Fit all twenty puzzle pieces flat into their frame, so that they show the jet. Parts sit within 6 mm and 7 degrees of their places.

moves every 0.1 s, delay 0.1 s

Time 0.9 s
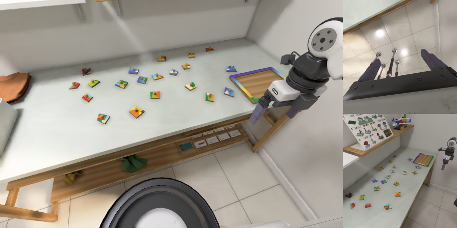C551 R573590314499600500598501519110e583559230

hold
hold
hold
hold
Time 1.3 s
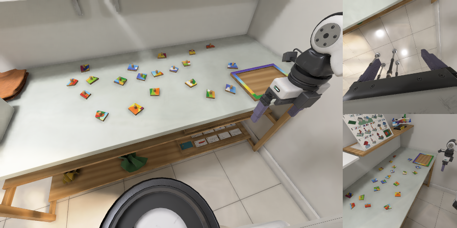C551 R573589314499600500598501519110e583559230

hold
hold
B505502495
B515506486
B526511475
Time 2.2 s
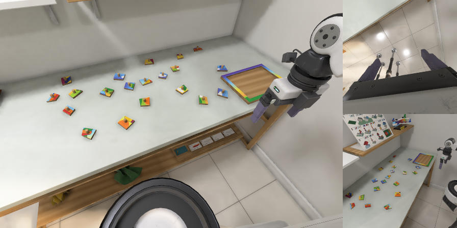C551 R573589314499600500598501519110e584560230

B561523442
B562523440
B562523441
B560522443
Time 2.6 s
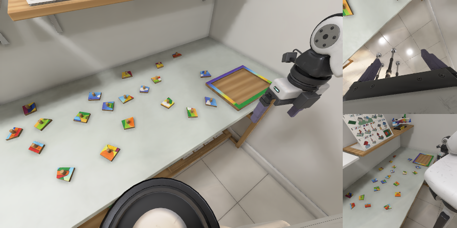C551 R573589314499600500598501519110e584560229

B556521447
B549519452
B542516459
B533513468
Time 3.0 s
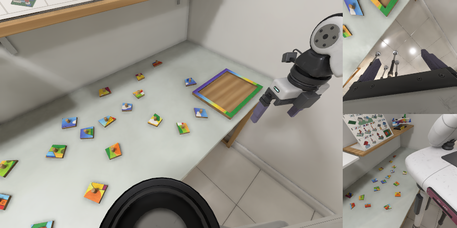C551 R573589314499600500598501519110e584559229

B523509477
B512505487
hold
hold
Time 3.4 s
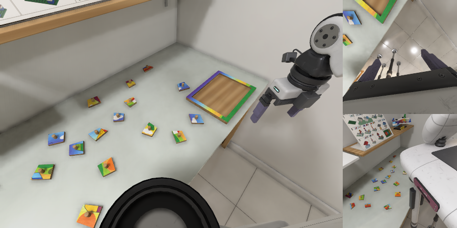C551 R573589314499600500598501519110e583559230

hold
hold
hold
R493501501500498500460e498492499
R485502503500495500460e495481498
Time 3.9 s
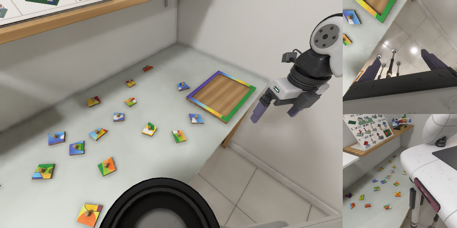C551 R573589314499600500598501519110e583559230

R478504506500490500460e493474499
R472506507500487500460e495480504
R466507508500484500460e500494511
R462507509500481500460e504503517
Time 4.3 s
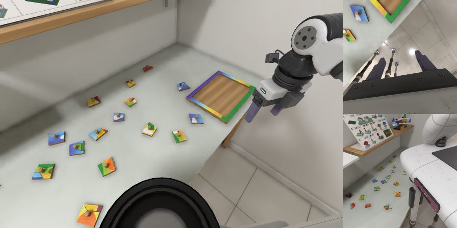C551 R564591316499600499595501531073e581551231

R461507509500480500464e504504521
R461507509500481500500e503502523
R461508509500481501500e502502525
R460508509500481501500
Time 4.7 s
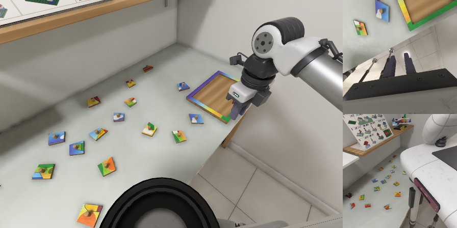C551 R548594320500600499582500557023e582552240

R461508509500481500500
R461507510501481500500
R461508509500480501500e497501533
R460508509500480501500e495499534
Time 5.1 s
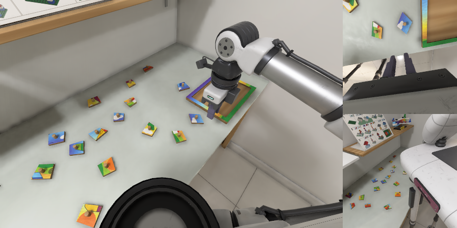C551 R531597324500600500563500578023e582553253

R460507509500481500500
R461507509500481500500
R461508509500481500500
R461508509500481501500e488502538
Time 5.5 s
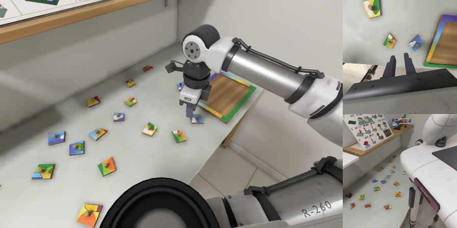C551 R514600328500600499537501593023e579553269

R461507509501481501500e485500537
R461507509501481500500e482500538
R460508509500480500500e480502539
R461508509500480500500e478503538
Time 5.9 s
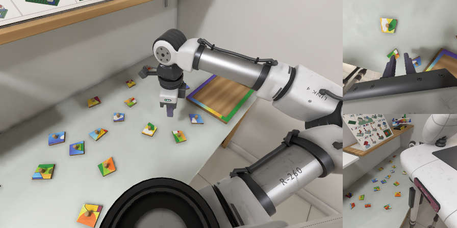C551 R497604332500600500509500600023e573553286

R461508509500481500500e476504537
R461507508500481500500e475504535
R461507509500481501500e473504533
R461508509500481501500
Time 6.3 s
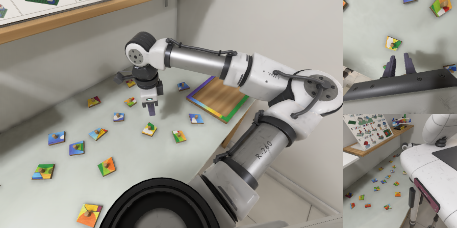C551 R480607336500600499480501598023e562555302

R461508509500481500500
R460508509501481500500
R459508509501481500500e465504527
R459508509500483500500e465503524
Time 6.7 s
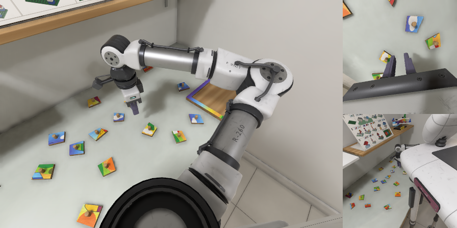C551 R463611340500600499452501588023e549558316

R461507508500488501500e465504521
R467507507500493501500e471504516
R478506505
R488506503
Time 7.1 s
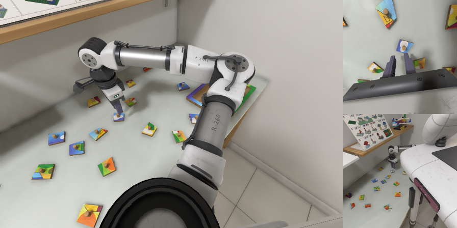C551 R447614344500600499436501577023e534559325

R495503501
R498501500
hold
hold
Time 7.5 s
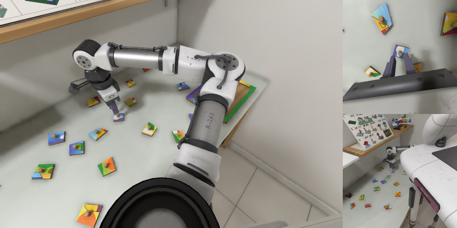C551 R443615344500600499436500577023e531559327

hold
R501503501
R502506502
R502511502
R501514501
R500515501
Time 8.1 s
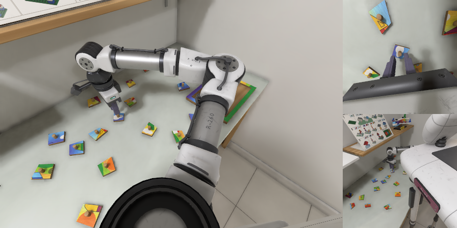C551 R444618345500600499436501577023e531561327

R500515501
R500512500
R500508500500500500477
R500504500
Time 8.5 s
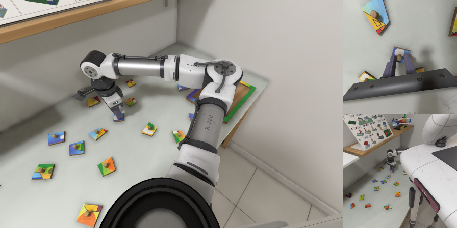C551 R444624345500600499436501577023e531565327

R500502500
R500501500
hold
hold
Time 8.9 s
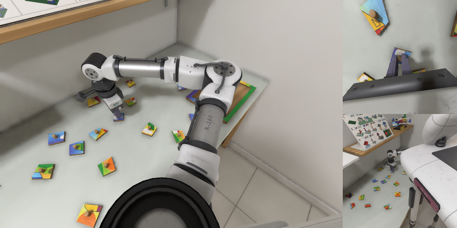C551 R444625345500600499436500577010e531565328

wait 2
R500494500e500493499
R501486500
R506478502500503500500
R511477503500507500500
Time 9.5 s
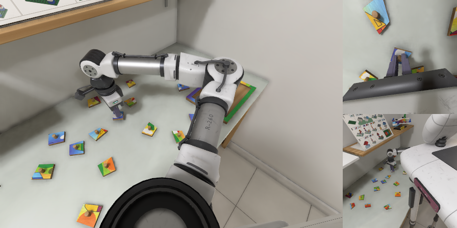C551 R444621345500600499437500577010e531563327

R516481505500512500500
R519487506500515500500e513490491
R521493507500517500500e515491490
R522496507500519500500e517494489
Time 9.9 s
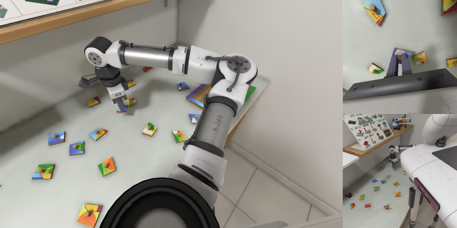C551 R451614348500600499452500588010e536559324

R522499508500520500500e517496489
R522500508500519500500
R522500508500519499500
R523500507500519499500
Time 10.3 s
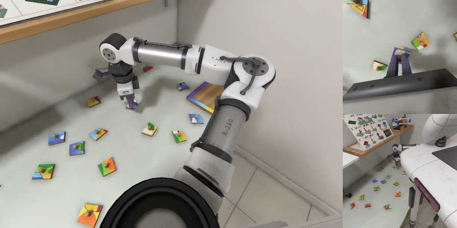C551 R461613351499600499480500598010e544557319

R523500507500519500500
R522500507500519500500e514495488
R522500508500520500500e513494488
R523500508500520500500e513496488
